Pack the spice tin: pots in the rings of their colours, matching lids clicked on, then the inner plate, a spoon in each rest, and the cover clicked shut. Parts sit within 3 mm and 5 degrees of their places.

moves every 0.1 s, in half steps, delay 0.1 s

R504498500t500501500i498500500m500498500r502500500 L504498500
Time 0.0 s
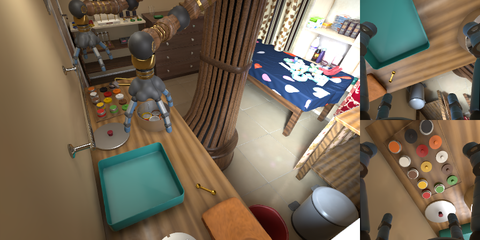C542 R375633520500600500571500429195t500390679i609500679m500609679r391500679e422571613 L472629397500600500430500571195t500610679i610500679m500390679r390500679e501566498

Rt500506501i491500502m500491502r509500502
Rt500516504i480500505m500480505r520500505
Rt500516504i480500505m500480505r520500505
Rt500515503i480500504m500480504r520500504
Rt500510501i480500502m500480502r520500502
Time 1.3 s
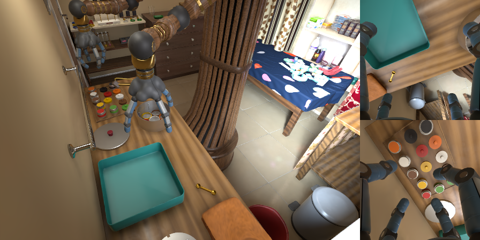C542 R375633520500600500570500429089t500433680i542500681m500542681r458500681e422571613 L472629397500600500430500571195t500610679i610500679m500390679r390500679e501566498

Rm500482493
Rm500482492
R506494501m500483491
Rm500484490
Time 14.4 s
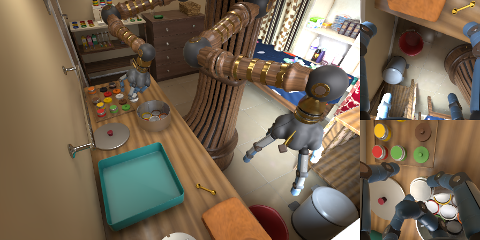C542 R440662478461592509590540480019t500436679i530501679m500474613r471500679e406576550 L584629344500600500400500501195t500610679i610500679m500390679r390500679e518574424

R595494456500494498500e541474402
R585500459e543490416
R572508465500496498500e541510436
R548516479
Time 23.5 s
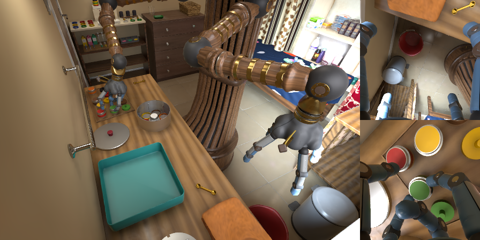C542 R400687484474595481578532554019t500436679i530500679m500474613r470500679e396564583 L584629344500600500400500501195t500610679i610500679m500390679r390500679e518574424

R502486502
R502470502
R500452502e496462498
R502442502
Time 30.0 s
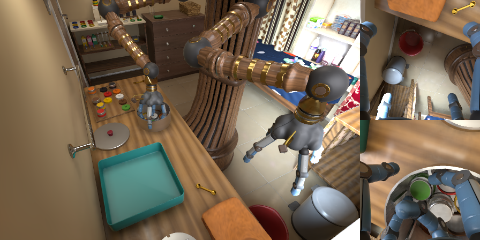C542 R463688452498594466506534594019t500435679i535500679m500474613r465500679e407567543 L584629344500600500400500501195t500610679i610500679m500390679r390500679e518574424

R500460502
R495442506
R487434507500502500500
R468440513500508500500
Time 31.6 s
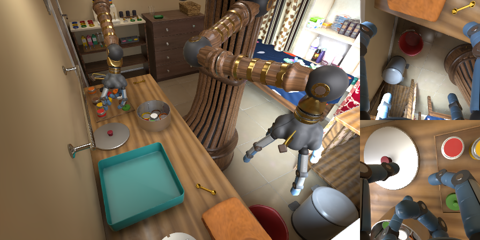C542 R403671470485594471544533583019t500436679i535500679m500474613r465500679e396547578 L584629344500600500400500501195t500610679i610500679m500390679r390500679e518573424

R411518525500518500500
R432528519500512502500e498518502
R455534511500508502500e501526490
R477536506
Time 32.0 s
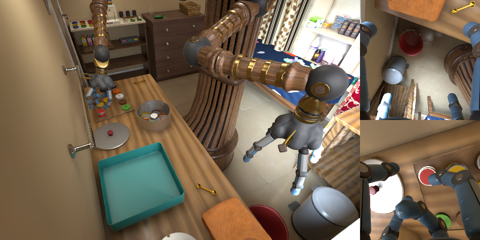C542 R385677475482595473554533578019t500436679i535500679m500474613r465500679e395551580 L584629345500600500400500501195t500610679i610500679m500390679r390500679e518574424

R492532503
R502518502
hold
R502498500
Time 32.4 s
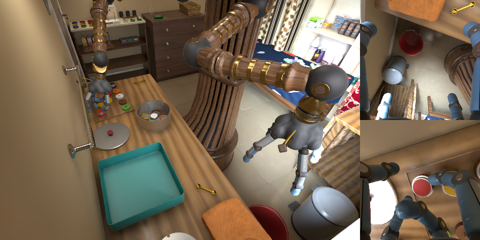C542 R383683475482595473555532577019t500436679i535500679m500474613r465500679e395555580 L584629344500600500400500501195t500610679i610500679m500390679r390500679e518574424

hold
hold
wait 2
R504498500
hold
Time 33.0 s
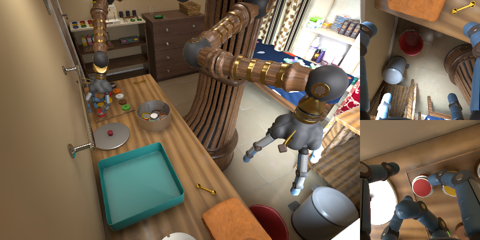C542 R383683475481594473554533577019t500436679i535500679m500474613r465500679e395555580 L584629344500600500400500501195t500610679i610500679m500390679r390500679e518574424

R502498500
hold
hold
R502510502
R502520504
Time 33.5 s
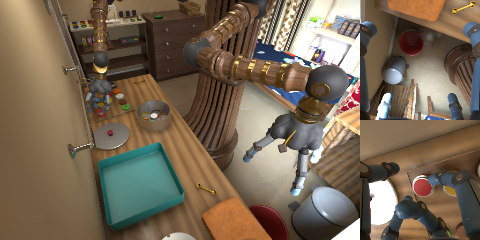C542 R383684475481594473554533577019t500436679i535500679m500474613r465500679e395556579 L584629344500600500400500501195t500610679i610500679m500390679r390500679e518574424

R502522504
R502516502
R502508502
R500502502
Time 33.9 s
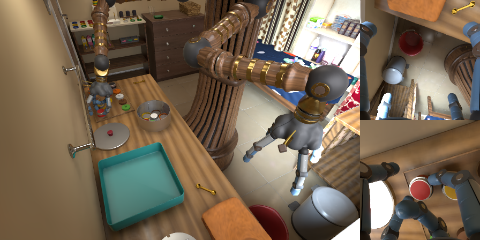C542 R384687475482594473554533577019t500436679i535500679m500474613r465500679e396559579 L584629344500600500400500501195t500610679i610500679m500390679r390500679e518574424

hold
hold
Ri495500500r505500500
hold
hold
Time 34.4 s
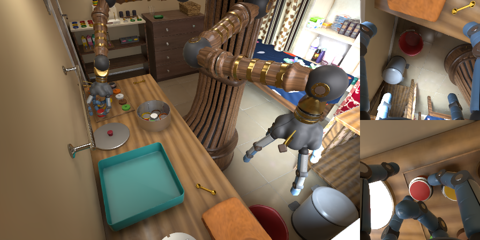C542 R383688475482594473554533577019t500436679i532500679m500474613r468500679e396559579 L584629344500600500400500501195t500610679i610500679m500390679r390500679e518574424

Ri497500500
Ri496500500r504500499
Ri495500499r505500498
Ri494500499r506500498
Ri494500498r507500497
Ri494500497
Ri494500496r508500496
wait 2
R502484502
R502468502
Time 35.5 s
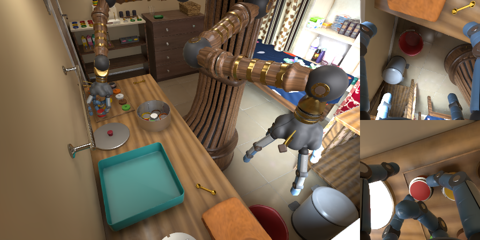C542 R383687475482594473554533577019t500436679i530500679m500474613r471500678e396558579 L584629344500600500400500501195t500610679i610500679m500390679r390500679e518574424

R502450500
R504442500e499458494
R500450502e499466494
R502466502502500500500
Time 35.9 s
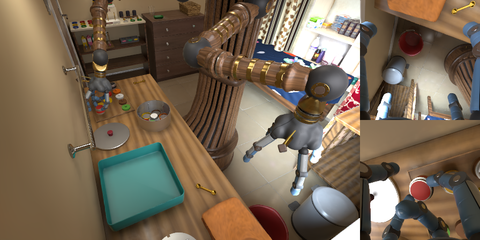C542 R383677475481594473554533577019t500436679i530500679m500474613r471500678e395550581 L584629344500600500400500501195t500610679i610500679m500390679r390500679e518574424

R502482502
hold
hold
hold
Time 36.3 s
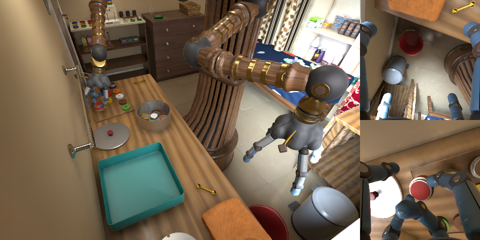C542 R383674475481595474555532577019t500436679i530500679m500474613r471500678e395548581 L584629344500600500400500501195t500610679i610500679m500390679r390500679e518574424

R514494501500502500500
R530492499500506500500
R555492494500512500500
R575492490500516500500
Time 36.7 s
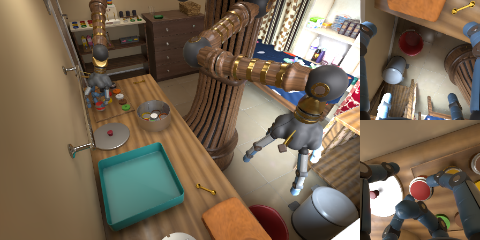C542 R388673475480595474557532575019t500436679i530500679m500474613r471500678e395548580 L584629344500600500400500501195t500610679i610500679m500390679r390500679e518574424

R592486484500520500500
R601480478500522500500e507508448
R605476475500520500500e511504437
R605474475502520500500
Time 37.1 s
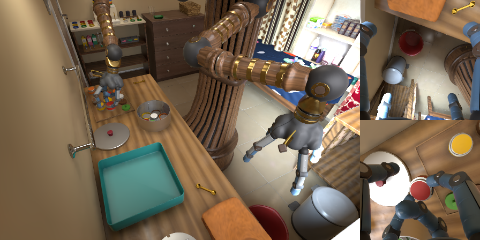C542 R408670471477594477568533565019t500436679i530500679m500474613r471500678e397549571 L584629344500600500400500501195t500610679i610500679m500390679r390500679e518574424

R603474475502522500500
R603474475500520500500
R603476475500520500500
R601480475500520500500
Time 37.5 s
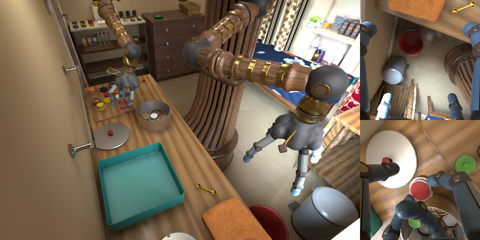C542 R430664465473594481578533554019t500436679i530500679m500474613r471500678e400552556 L584629344500600500400500501195t500610679i610500679m500390679r390500679e518574424

R593490478500518500500e530520423
R576500482502516500500e529516431
R549510489502510498500
R527518495500504498500
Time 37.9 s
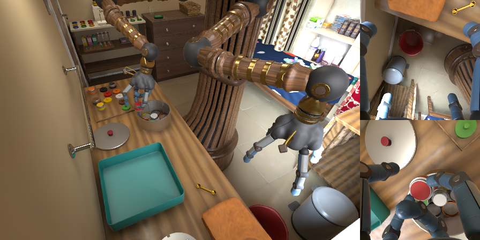C542 R449663460471594485584533543019t500436679i530500679m500474613r471500678e406556542 L584630344500600500400500501195t500610679i610500679m500390679r390500679e518574424

R510512501
hold
hold
R500498502
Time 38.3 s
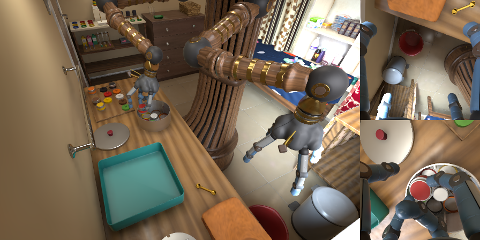C542 R451665460471595485585532542019t500436679i530500679m500474613r471500678e407558541 L584629344500600500400500501195t500610679i610500679m500390679r390500679e518574424

hold
hold
hold
R498498504
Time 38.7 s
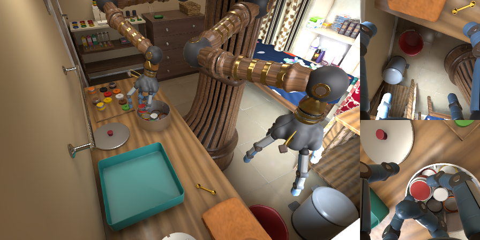C542 R451665459471595485585532542019t500436679i530500679m500474613r471500678e407558541 L584629344500600500400500501195t500610679i610500679m500390679r390500679e518574424

hold
hold
hold
R502514502
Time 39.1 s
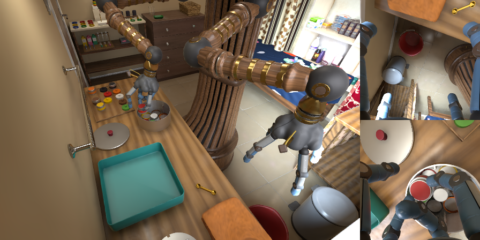C542 R450665460471595485585532542019t500436679i530500679m500474613r471500678e407557541 L584629344500600500400500501195t500610679i610500679m500390679r390500679e518574424

R502530502500502500500
R502548504
R500558504
R500562504
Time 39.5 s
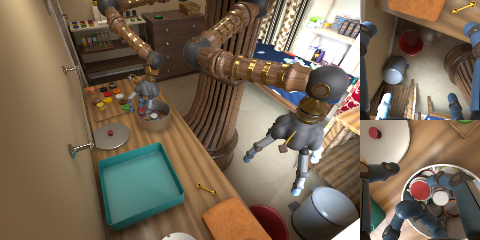C542 R451675460471595486585532542019t500436679i530500679m500474613r471500678e408565540 L584629344500600500400500501195t500610679i610500679m500390679r390500679e518574424

R500556502e511536491
R502544502e509524491
R502532504
R500522504
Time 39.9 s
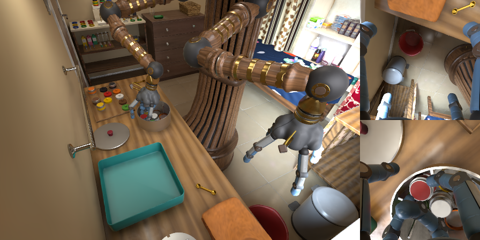C542 R451686460471595486585532542019t500436679i530500679m500474613r471500678e410571539 L584629344500600500400500501195t500610679i610500679m500390679r390500679e518574424

R500516502
R500508502
hold
hold
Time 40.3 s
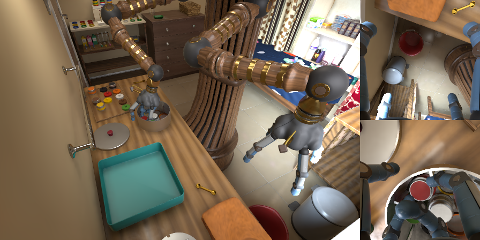C542 R451688459471595486585532542019t500436679i530500678m500474613r471500678e410572538 L584629344500600500400500501195t500610679i610500679m500390679r390500679e518574424

Ri509500500r492500500
Ri508500499r492500499
Ri508500499r492500499
Ri504500500r496500500
Ri502499502r499500502
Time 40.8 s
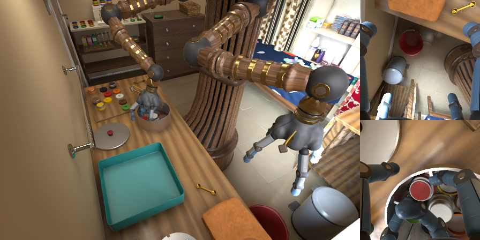C542 R451688460471595486585532542019t500436679i537501677m500474613r464500677e410572538 L584629344500600500400500501195t500610679i610500679m500390679r390500679e518574424

Ri501499503r500499503
Ri497498502r504499502
Ri495498501r505498501
Ri493498500r506498500
Ri494498498r504499498
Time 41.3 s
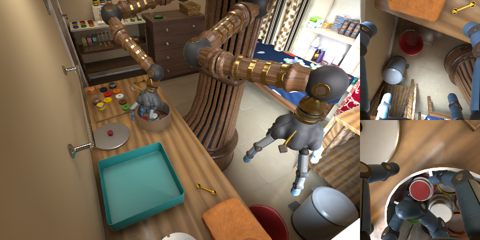C542 R451688460471595486585532542019t500435679i534500680m500474613r467500680e410572539 L584629344500600500400500501195t500610679i610500679m500390679r390500679e518574424

Ri497498497r501499497
Ri503499498r494500499
Ri508500499r492501499
R502498504i509502499r491502499
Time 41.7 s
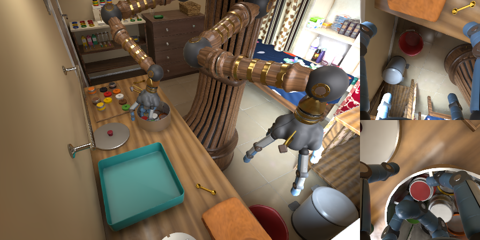C542 R451688460471595486585532542019t500436679i532499677m500474613r467500678e410572539 L584629344500600500400500501195t500610679i610500679m500390679r390500679e518574424

Ri510502500r492502500
Ri508502502r495501501
Ri505500504r499500503
Ri498498502r506498501
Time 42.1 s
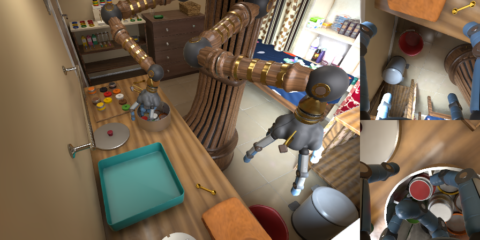C542 R451688460471595486585532542019t500436679i539502677m500474613r462501677e410572538 L584629344500600500400500501195t500610679i610500679m500390679r390500679e518574424

hold
Ri490496499r504499500
Ri489496498
R502496502i492497498r499500500
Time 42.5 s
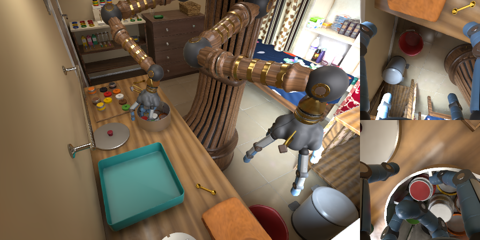C542 R451688460471595486585532541019t500435679i534500679m500474613r467500678e410572539 L584629344500600500400500501195t500610679i610500679m500390679r390500679e518574424

R502480502i497499499
R500460502i503502500
R495440506500502500500i506503501
R489430509500504500500r499500501
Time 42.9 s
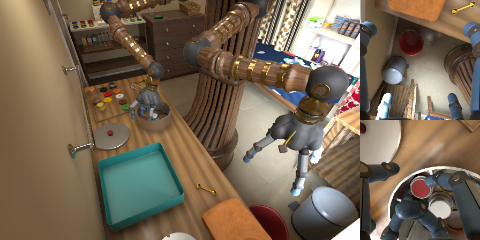C542 R451683460471595486585532541019t500436679i530499678m500474613r466500678e409568540 L584629344500600500400500501195t500610679i610500679m500390679r390500679e518574424

R474436519500510500500
R455448529500516500500e478462536
R432464539500522500500
R417478545500524500500
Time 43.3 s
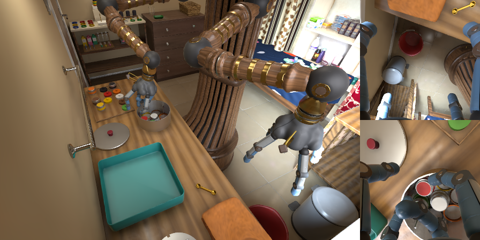C542 R443670464470595488589533533019t500436679i534500678m500474613r465500679e403559548 L584629344500600500400500501195t500610679i610500679m500390679r390500679e518574424

R406490550502526500500
R404496550502526500500e480490560
R406498550500526500500e481490562
R406500550500526502500e483494563
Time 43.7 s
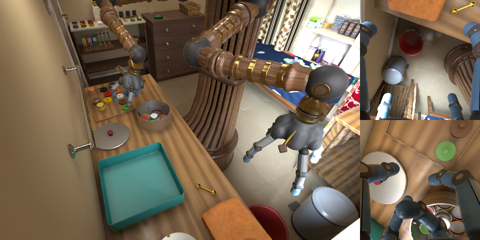C542 R425668474468595494593532518019t500436679i535500678m500474613r465500679e399557560 L584629344500600500400500501195t500610679i610500679m500390679r390500679e518574424

R404502552500526502500e488498555
R406504550500524500500e491498551
R406504550500524500500
R406504550500526502500
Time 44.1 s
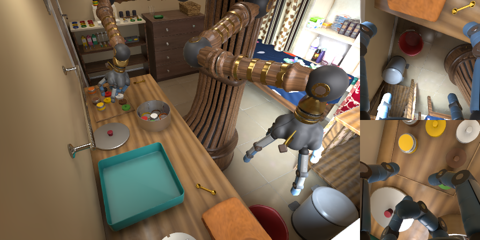C542 R401669486468595501595532497019t500436679i535500678m500474613r465500679e396556577 L584629344500600500400500501195t500610679i610500679m500390679r390500679e518574424

R406506550500526502500
R406508550500524500500e498508536
R408514549500524500500e499510528
R415522545500522502500e500516520
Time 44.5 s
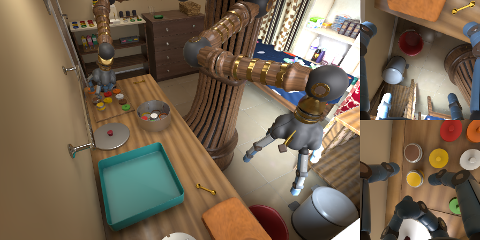C542 R383670496469595506593532481019t500436679i535500678m500474613r465500679e395557585 L584629344500600500400500501195t500610679i610500679m500390679r390500679e518574424

R436534535500518502500e501528506
R455540525500512502500e502532496
R478542514500506502500
R494534503
